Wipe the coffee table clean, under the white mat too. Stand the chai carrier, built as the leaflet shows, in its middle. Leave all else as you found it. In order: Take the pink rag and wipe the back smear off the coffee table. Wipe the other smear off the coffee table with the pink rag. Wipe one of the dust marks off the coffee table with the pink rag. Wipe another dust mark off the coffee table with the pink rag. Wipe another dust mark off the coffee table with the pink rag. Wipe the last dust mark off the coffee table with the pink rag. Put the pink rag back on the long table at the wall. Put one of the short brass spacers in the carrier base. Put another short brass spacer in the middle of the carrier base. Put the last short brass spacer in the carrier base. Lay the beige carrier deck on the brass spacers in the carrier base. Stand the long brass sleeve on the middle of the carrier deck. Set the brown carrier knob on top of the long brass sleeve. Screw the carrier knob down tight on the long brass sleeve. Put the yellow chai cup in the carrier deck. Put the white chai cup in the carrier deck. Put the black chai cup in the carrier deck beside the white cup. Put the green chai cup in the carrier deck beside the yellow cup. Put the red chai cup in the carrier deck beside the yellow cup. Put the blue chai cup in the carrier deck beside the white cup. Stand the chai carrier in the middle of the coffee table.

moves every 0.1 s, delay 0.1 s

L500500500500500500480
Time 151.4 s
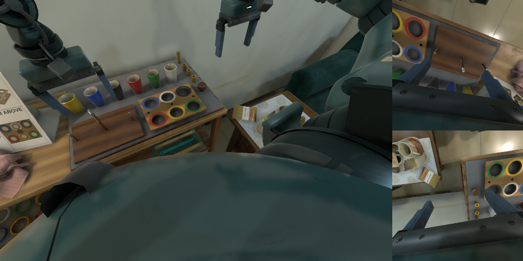C557 R529568373500600499416500446110e589529333 L425577324500600501416500445110e391514258 E467557

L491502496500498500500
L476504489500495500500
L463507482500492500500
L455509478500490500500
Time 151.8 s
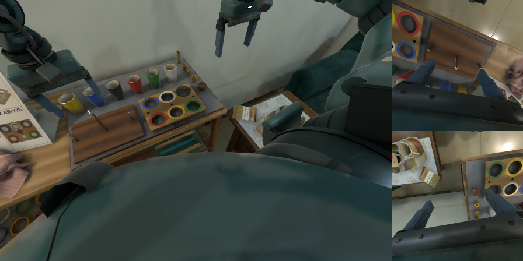C557 R529568373500600499416500446110e589529333 L418578321500600501419500441090e388515254 E467557

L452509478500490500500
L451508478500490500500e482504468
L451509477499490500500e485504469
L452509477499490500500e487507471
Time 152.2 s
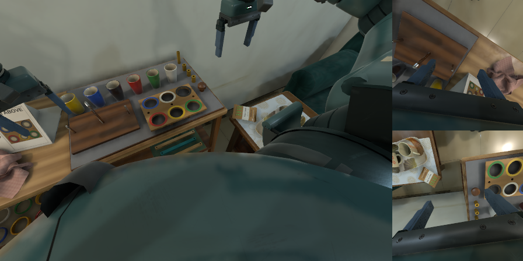C557 R529568373500600499416500446110e589529333 L397582311500600501430501429090e378518240 E467557

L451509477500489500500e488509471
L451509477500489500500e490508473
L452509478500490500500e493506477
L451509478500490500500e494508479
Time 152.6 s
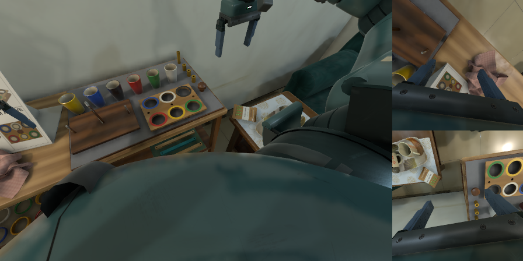C557 R529568373500600499416500446110e589529333 L375587300500600501442501418090e373521227 E467557

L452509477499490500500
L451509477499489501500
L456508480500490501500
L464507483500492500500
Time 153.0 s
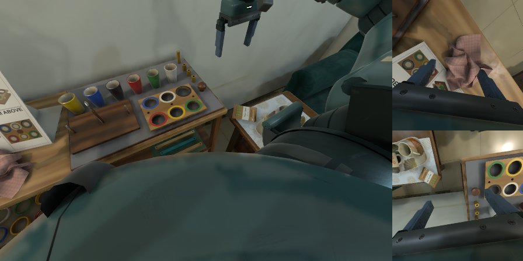C557 R529568373500600499416500446110e589529333 L353590290500600500456500410090e370525219 E467557

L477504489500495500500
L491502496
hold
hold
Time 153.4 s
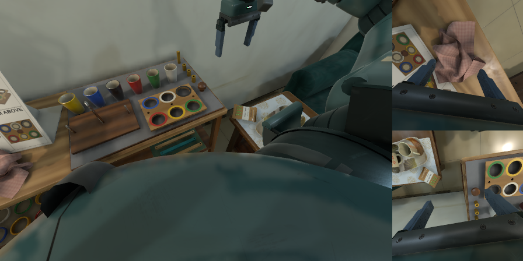C557 R529568373500600499416500446110e589529333 L345592286500600500462500408090e370527216 E467557

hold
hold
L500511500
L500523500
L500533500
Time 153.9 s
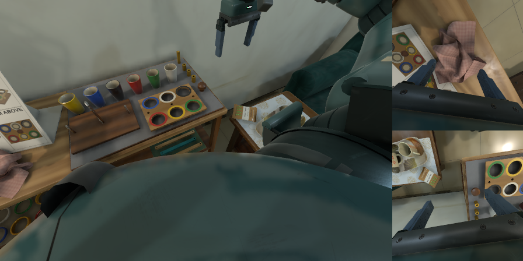C557 R529568373500600499416500446110e589529333 L345595286500600500462500408090e370529217 E467557

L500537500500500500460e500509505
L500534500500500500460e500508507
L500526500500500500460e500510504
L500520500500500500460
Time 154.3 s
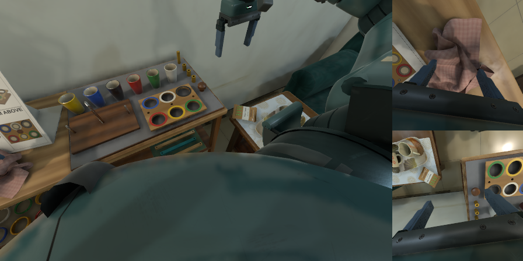C557 R529568373501600499416500446110e589529333 L345609286500600500461500408081e370532219 E467557

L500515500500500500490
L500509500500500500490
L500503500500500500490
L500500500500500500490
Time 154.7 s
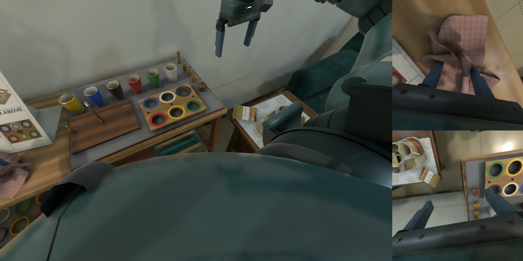C557 R529568373501600499416500446110e589529333 L345616287500600500461500408058e370536220 E467557

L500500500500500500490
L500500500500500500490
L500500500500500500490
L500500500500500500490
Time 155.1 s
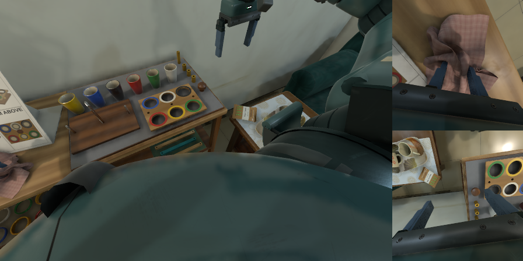C557 R529568373501600499416500446110e589529333 L345616287500600500461500408039e370536220 E467557

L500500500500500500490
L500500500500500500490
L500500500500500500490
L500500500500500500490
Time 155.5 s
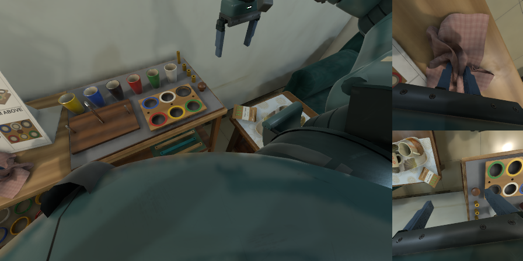C557 R529568373500600499416500446110e589529333 L345616287500600500461500408023e370536220 E467557

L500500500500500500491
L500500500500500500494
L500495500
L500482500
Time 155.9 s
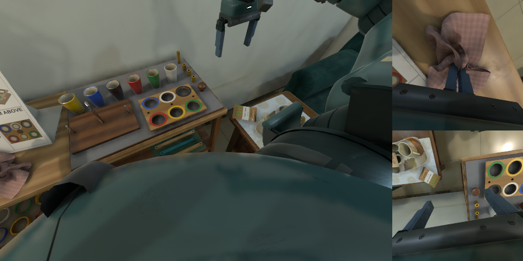C557 R529568373500600499416500446110e589529333 L345615287500600500461500408005e370535220 E467557

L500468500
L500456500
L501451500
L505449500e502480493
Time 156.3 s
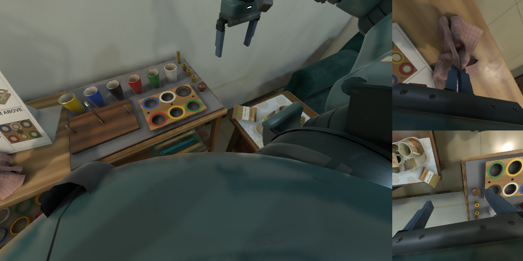C557 R529568373501600499416500446110e589529333 L345603287500600500461500408005e370531218 E467557

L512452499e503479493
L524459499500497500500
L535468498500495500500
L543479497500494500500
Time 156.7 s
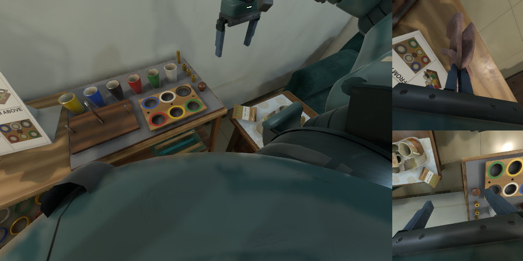C557 R529567373501600499416500446110e589529333 L351582286500600500463500407005e371522214 E467557

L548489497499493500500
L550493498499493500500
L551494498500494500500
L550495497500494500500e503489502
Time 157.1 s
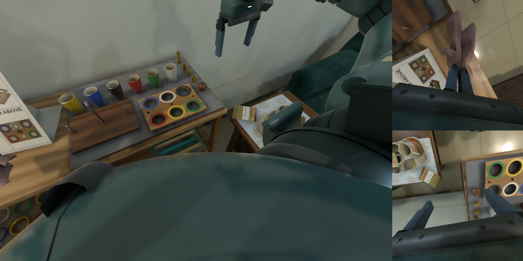C557 R529567373501600499416500446110e589529333 L372575285500600500473500404005e371519210 E467557

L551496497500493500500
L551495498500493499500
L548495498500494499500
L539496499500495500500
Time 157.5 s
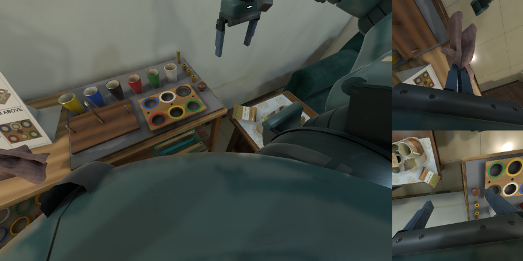C557 R529567373501600499416500446110e589529333 L394573284499600500482500402005e372515212 E467557

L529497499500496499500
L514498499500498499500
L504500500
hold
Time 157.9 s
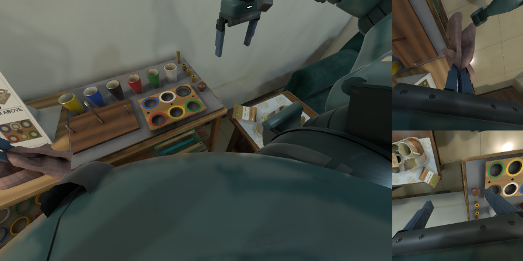C557 R529568373501600499416500446110e589529333 L407571283500600500488500401005e374512216 E467557

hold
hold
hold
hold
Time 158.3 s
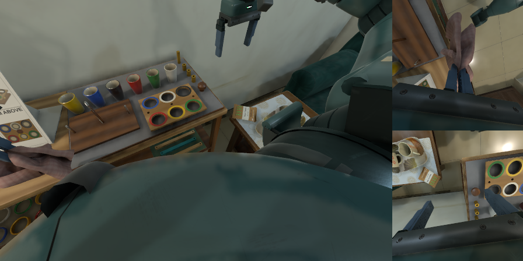C557 R529568373501600499416500446110e589529333 L407572284500600500488500401005e374512217 E467557

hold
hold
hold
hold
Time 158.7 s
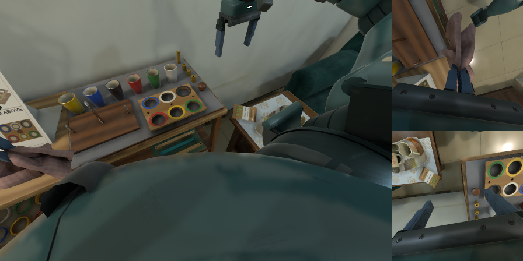C557 R529567373501600499416500446110e589529333 L407572284500600500488500401005e374512217 E467557

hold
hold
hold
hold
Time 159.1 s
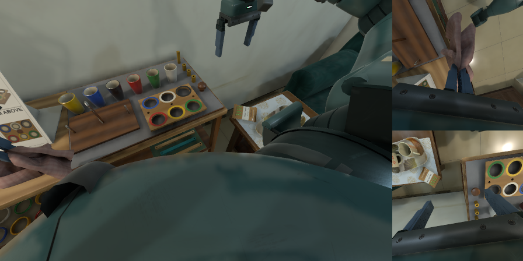C557 R529567373500600499416500446110e589529333 L407572284500600500488500401005e374512217 E467557

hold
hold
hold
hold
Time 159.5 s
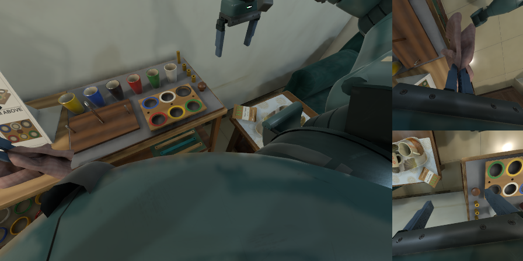C557 R529567373500600499416500446110e589529333 L407572284500600500488500401005e374512217 E467557

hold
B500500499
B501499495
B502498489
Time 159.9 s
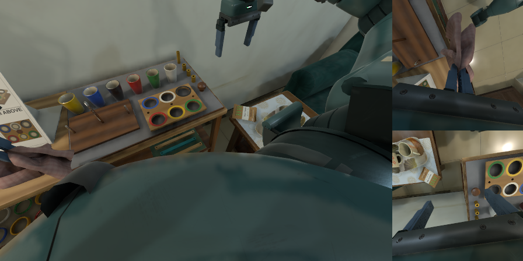C557 R529567373501600499416500446110e589529333 L407572284500600500488500401005e374512216 E467557

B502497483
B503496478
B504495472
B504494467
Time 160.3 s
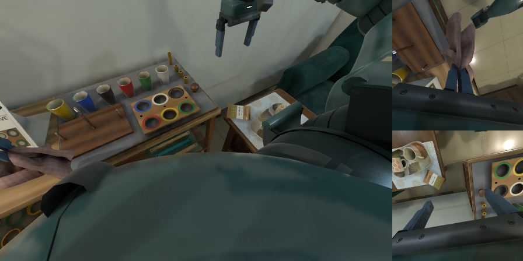C557 R529567373501600499416500446110e588529334 L407572284500600500488500401005e374512215 E467557

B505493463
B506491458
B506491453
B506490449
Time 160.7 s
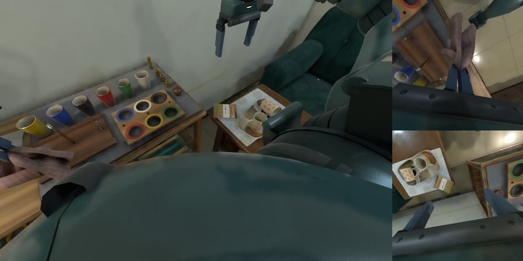C557 R529568373500600499416500446110e589529333 L407572283500600500488500401005e374512216 E467557

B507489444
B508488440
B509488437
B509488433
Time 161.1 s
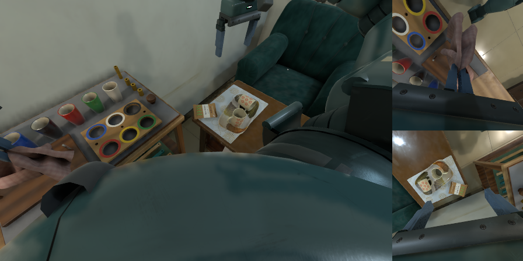C557 R529568373500600499416500446110e586529334 L407572284500600500488500401005e374512212 E467557

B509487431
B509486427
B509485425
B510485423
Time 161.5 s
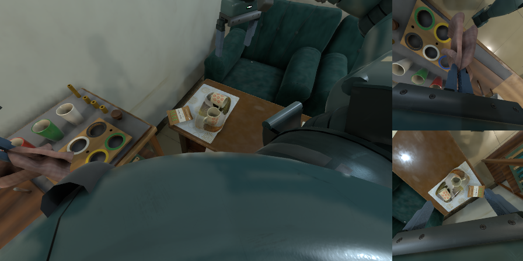C557 R529568373500600499416500446110e589529333 L407572284500600500488500401005e374512217 E467557

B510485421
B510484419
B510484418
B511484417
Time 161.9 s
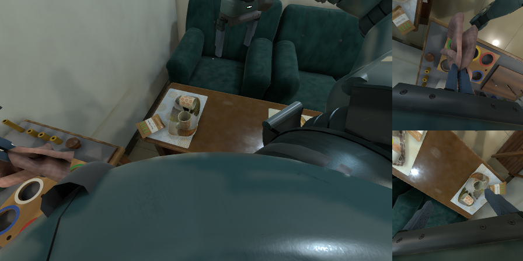C557 R529567373500600499416500446110e585529335 L407572284500600500488500401005e374512212 E467557

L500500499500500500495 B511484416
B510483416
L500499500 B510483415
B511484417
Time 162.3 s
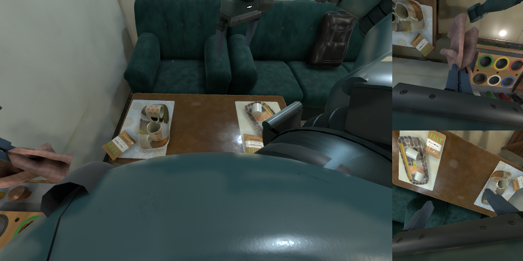C557 R529567373500600499416500446110e585529335 L407572283500600500488500401003e374512211 E467557

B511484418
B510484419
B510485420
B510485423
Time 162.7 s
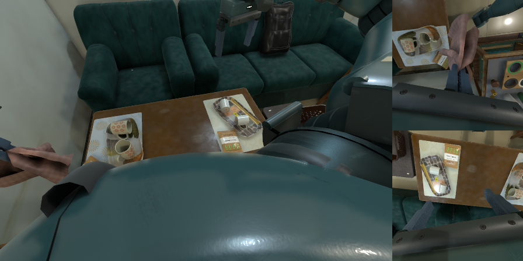C557 R529568373500600499416500446110e585529335 L407571284500600500488500401003e374512212 E467557

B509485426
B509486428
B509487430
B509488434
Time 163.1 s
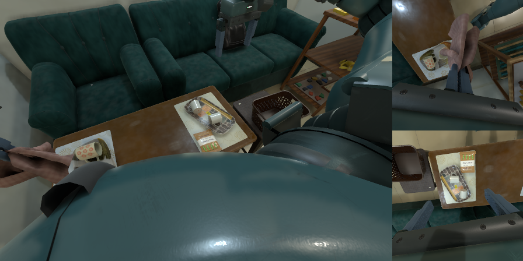C557 R529568373500600499416500446110e586529335 L407571284500600500488500401003e374512212 E467557

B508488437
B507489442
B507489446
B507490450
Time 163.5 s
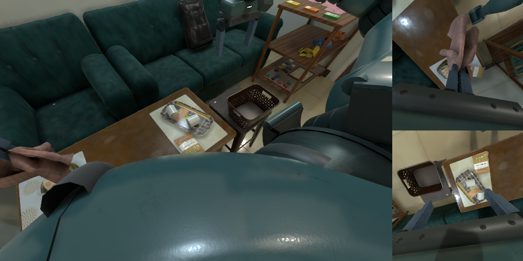C557 R529568373500600499416500446110e586529334 L407571284500600500488500401003e374512213 E467557

B506491454
B505492459
L500500499 B505493464
B504495468
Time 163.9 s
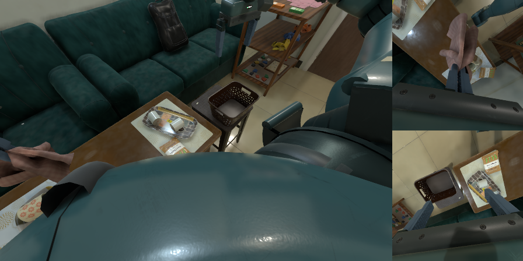C557 R529567373500600499416500446110e589529333 L407571283500600500488500401003e374512217 E467557

B504496474
B503496480
B502497485
B501498490
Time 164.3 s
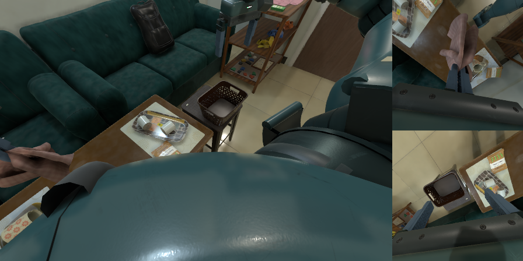C557 R529568373500600499416500446110e588529333 L407571283500600500488500401003e374512216 E467557

B501499495
hold
hold
hold
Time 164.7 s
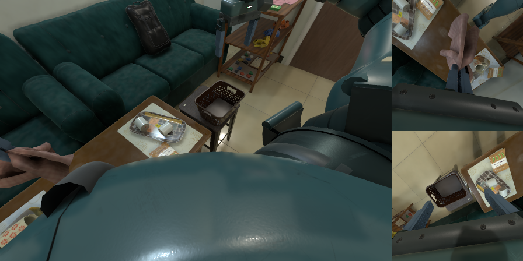C557 R529568373500600499416500446110e589529333 L407571283500600500488500401003e374512217 E467557

hold
hold
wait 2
R500502500 L500502500
R500507500e500507500 L500507500e500507500
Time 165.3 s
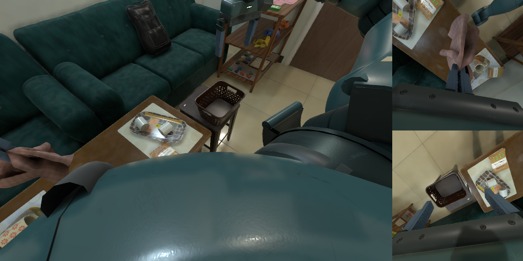C557 R529568373500600499416500446110e589529333 L407571283500600500488500401003e374512216 E467557

R500513500e500514500 L500513500e500514500
R500518500e500519500 L500518500e500519500
R500523500e500521500 L500523500e500521500
R500526500e501522500 L500526500e500523500
